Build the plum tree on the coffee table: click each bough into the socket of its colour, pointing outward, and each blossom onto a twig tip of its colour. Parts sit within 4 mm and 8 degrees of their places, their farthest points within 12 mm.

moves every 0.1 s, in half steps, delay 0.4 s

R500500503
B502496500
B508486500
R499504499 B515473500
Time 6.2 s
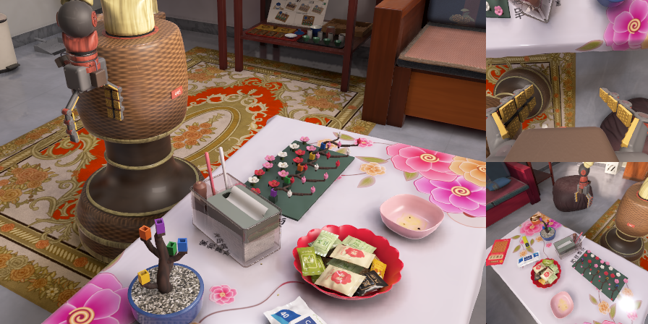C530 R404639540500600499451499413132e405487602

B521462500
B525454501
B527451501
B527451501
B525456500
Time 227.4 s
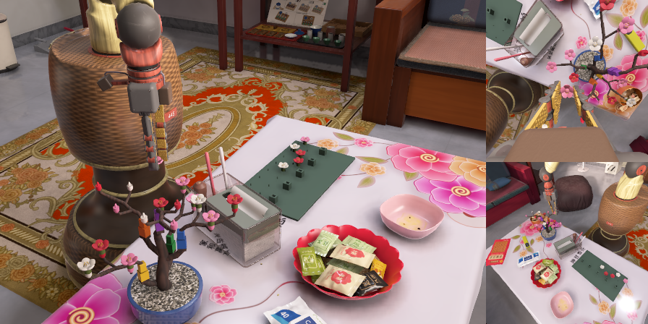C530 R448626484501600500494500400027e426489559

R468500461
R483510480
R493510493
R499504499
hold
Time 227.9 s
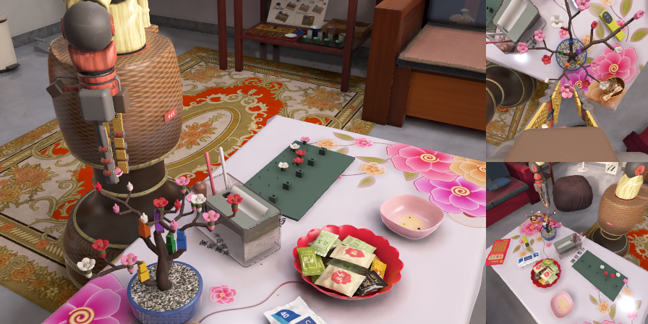C530 R433621464500600500494500400027e419494549

hold
hold
hold
R500500506
hold
hold
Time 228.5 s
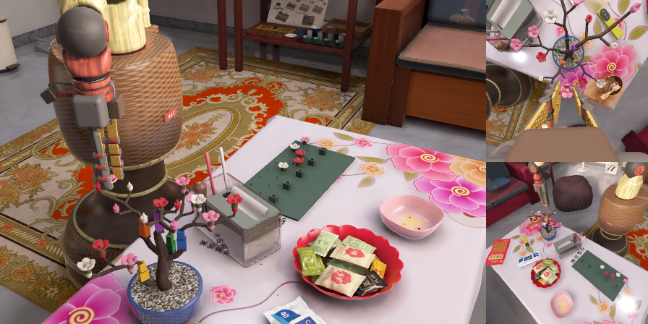C530 R432623462500600500494500400027e418496547

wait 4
R501514504
R503528506
R503540506
R501544504
R500538503
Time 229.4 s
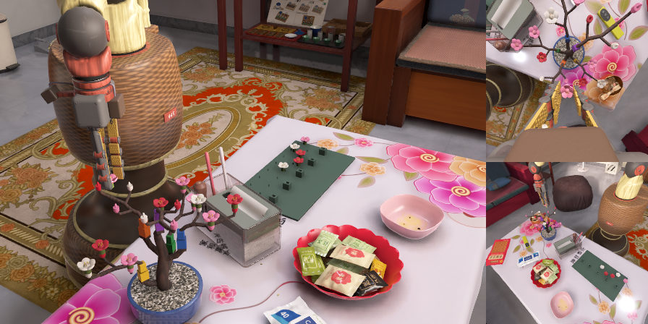C530 R432623462500600500494500400027e418495547

R500526503
R499522504
R499524504
R499520504
R499522507
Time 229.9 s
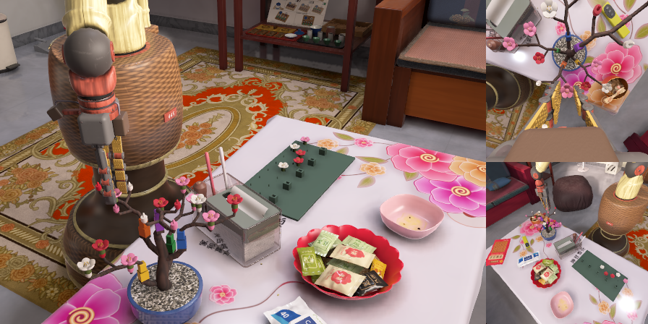C530 R432632463500600500494500400027e419500544

R499522507500500500504
hold
R499518504
R499510504503500500504
R500502503
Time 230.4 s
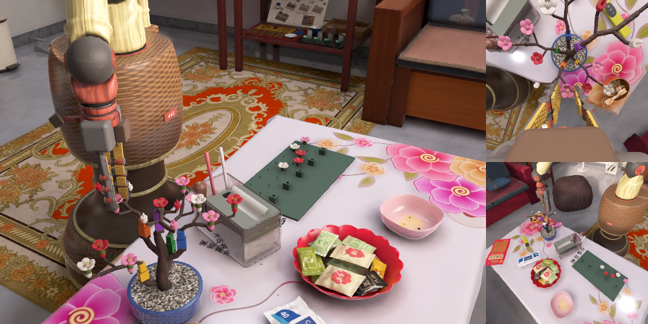C530 R432635463500600499494499400028e419502543

R500496503
hold
hold
hold
hold
